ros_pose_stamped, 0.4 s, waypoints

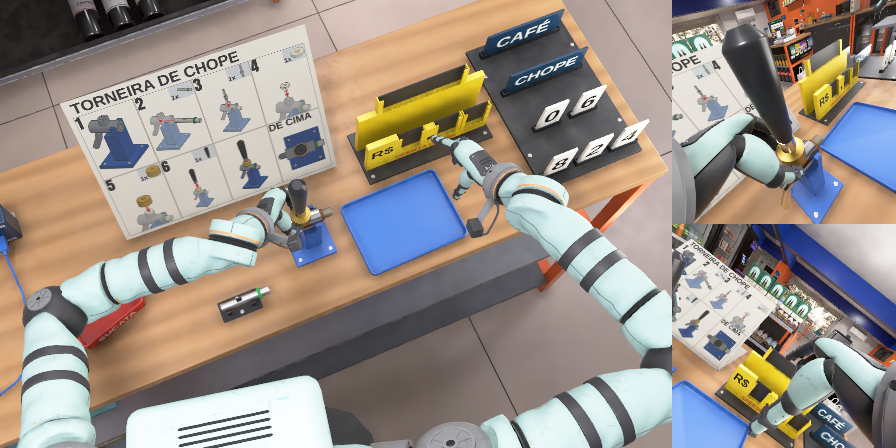R 528 -293 1081, 26 32 -91, 88 32 36, 61, tips 13 -10 103, 13 89 104, 6 37 63. L 487 -45 986, -1 -45 -89, -100 1 1, 26, tips 14 -21 104, 18 -62 106, 4 -57 105. Base. Camera 18 -85 2197, 35 -2 -94, -5 -100 0
right_pose: {position: {x: 0.5283, y: -0.2933, z: 1.0806}, orientation: {x: 0.544, y: 0.813, z: 0.207, w: 0.019}}
right_gripper: {position: 0.0608}
right_thumb: {thumb_x: 0.0128, thumb_y: -0.0105, thumb_z: 0.1033}
right_index: {index_x: 0.0132, index_y: 0.0888, index_z: 0.1039}
right_middle: {middle_x: 0.0055, middle_y: 0.0370, middle_z: 0.0625}
left_pose: {position: {x: 0.4871, y: -0.0454, z: 0.9863}, orientation: {x: 0.687, y: -0.689, z: 0.159, w: 0.169}}
left_gripper: {position: 0.0264}
left_thumb: {thumb_x: 0.0138, thumb_y: -0.0208, thumb_z: 0.1043}
left_index: {index_x: 0.0185, index_y: -0.0620, index_z: 0.1056}
left_middle: {middle_x: 0.0038, middle_y: -0.0575, middle_z: 0.1048}
base: {forward: 0.0000, left: 0.0000, turn_left: 0.000}

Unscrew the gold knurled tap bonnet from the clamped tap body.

right_pose: {position: {x: 0.5287, y: -0.2934, z: 1.0808}, orientation: {x: 0.544, y: 0.813, z: 0.207, w: 0.021}}
right_thumb: {thumb_x: 0.0126, thumb_y: -0.0103, thumb_z: 0.1033}
right_index: {index_x: 0.0138, index_y: 0.0890, index_z: 0.1043}
right_middle: {middle_x: 0.0055, middle_y: 0.0370, middle_z: 0.0624}
left_pose: {position: {x: 0.4870, y: -0.0474, z: 0.9883}, orientation: {x: 0.910, y: -0.338, z: 0.225, w: 0.082}}
left_gripper: {position: 0.0120}
left_thumb: {thumb_x: 0.0146, thumb_y: -0.0318, thumb_z: 0.1015}
left_index: {index_x: 0.0172, index_y: -0.0530, index_z: 0.1035}
left_middle: {middle_x: 0.0040, middle_y: -0.0551, middle_z: 0.1039}
base: {forward: 0.0002, left: 0.0005, turn_left: 0.000}
